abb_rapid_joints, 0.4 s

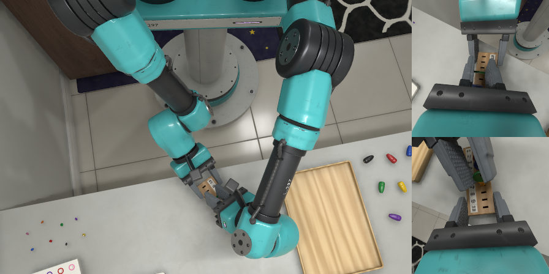R joints -17 52 118 -4 -35 157, 649 -16 32, 67 47 -58, 58 -82 0, 50. L joints -10 67 56 29 87 33, 681 2 73, -51 -63 -58, -55 76 -34, 24. Camera 774 -25 1007, -25 1 -97, 3 100 0
T_ROB_R: MoveAbsJ [-16.5,51.9,117.9,-4.1,-35.1,157.4], vmax, fine, tool0;
T_ROB_R: g_MoveTo 49.7;
T_ROB_L: MoveAbsJ [-10.3,67.2,56.5,28.8,86.7,32.8], vmax, fine, tool0;
T_ROB_L: g_MoveTo 23.8;

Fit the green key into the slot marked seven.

T_ROB_R: MoveAbsJ [-16.5,51.9,117.9,-4.2,-35.1,157.5], vmax, fine, tool0;
T_ROB_R: g_MoveTo 39.7;
T_ROB_L: MoveAbsJ [-10.1,67.8,56.3,28.7,86.3,32.4], vmax, fine, tool0;
T_ROB_L: g_MoveTo 36.8;
